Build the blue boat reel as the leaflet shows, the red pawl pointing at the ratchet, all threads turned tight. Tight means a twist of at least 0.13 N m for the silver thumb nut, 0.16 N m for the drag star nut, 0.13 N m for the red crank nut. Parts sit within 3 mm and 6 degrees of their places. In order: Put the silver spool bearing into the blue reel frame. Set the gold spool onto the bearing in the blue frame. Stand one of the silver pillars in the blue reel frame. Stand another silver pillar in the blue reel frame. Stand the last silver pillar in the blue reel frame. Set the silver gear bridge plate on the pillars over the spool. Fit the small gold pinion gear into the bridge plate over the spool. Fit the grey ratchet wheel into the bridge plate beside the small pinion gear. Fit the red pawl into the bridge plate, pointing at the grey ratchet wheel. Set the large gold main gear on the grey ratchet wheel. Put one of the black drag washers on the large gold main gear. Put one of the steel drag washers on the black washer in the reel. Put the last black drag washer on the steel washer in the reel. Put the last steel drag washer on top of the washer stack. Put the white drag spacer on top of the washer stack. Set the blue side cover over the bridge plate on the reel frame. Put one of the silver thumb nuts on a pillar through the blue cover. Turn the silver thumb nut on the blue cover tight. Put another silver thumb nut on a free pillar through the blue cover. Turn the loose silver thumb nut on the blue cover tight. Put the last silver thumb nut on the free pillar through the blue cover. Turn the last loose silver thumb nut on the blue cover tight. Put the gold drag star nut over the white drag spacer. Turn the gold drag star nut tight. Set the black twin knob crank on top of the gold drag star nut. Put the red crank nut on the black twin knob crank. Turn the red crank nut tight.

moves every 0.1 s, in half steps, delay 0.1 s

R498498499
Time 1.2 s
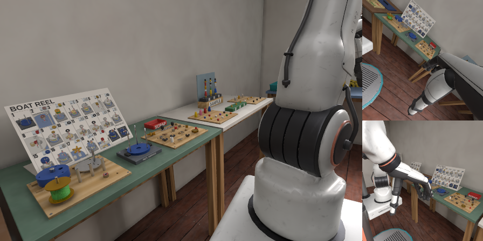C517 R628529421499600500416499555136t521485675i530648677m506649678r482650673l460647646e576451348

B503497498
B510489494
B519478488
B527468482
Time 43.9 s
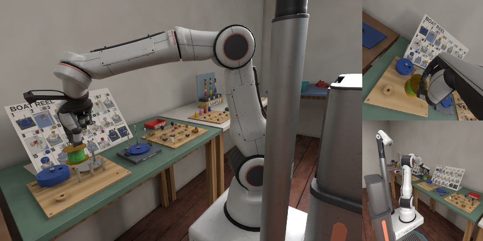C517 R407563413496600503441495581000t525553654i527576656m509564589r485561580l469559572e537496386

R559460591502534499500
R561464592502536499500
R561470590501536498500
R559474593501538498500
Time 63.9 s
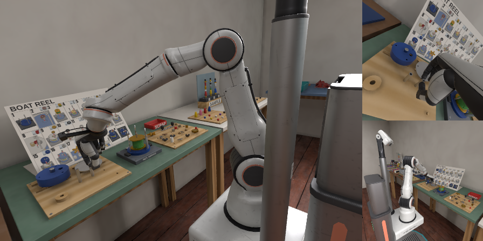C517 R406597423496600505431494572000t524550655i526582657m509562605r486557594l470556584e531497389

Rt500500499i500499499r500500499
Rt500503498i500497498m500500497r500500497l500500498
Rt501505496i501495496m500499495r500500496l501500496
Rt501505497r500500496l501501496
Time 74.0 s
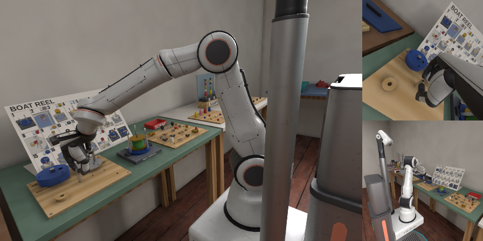C517 R397597414495600504420494560007t525547654i525587657m509562605r486557594l470556585e527498388

Rt500503500i501494499
Rt500502500i501494499
R502500499t500502500i501495500
Rt500498500i499500500
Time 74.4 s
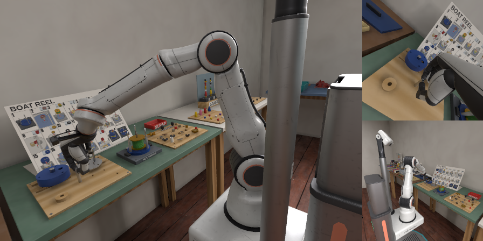C517 R397597414495600504420493560000t525551655i526581657m509562605r486557594l470556585e527498388

Rt500501499i500499499m500500499r500500499l500500499
Rt500503498i500497497m500500496r500500496l500500496
Rt501505498i501495497m500500495l501500496
Rt501505498i501495498m500500495r500500496l501501496
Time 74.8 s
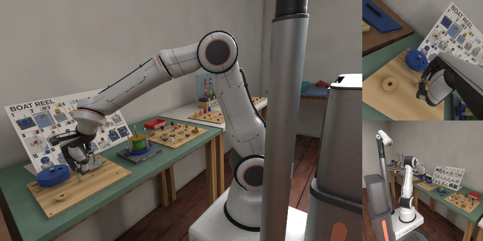C517 R397597414495600504420494560000t524551654i526580656m509562603r486557591l470556582e527498388

Rm500500495r500500496l501501496
Rt500503499i500497499m500500496r500500496
Rt500502500i500498500m500500496r500501496l500501497
Rt499499502i499501502m500500508r499500507l500499507
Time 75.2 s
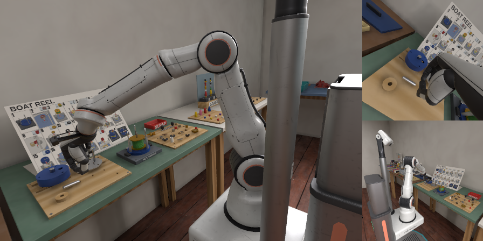C517 R397597414495600504420494560000t525555652i527575654m509562597r486557586l470557578e527498388

Rt499502502i500499502
Rt499503502l500499506
Rt500504501r500500502
Rt500494500i499508500
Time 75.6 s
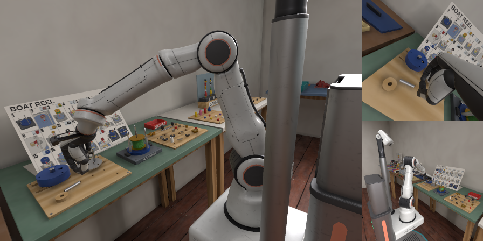C517 R397597414495600504420494560000t524557655i527576657m509562605r486557594l470556585e527498388

Rt500488500i498513499
Ri498511500
Rt500494500i499506500
hold
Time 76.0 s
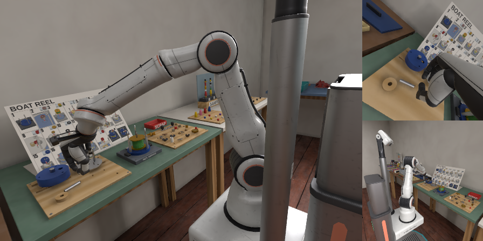C517 R397597414495600504420494560008t524546655i525588656m509562605r486557594l470556585e527498388

hold
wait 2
R502490499
R502474499
R502462499
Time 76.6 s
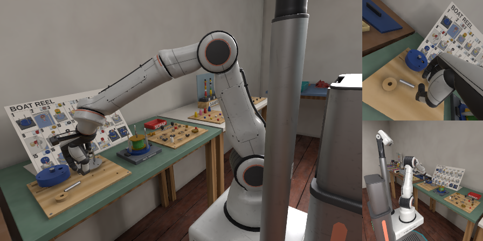C517 R397596414495600504420494560009t524545655i525589656m509562605r486557594l470556585e527498388

R504462501
R504472501
R502486501
hold
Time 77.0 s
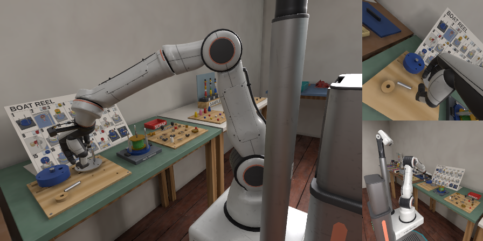C517 R398589414495600504420493560009t524545655i525589656m509562605r486557594l470556585e529497388

hold
hold
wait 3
R503510495488498508500i500499500
R504522493476496518500
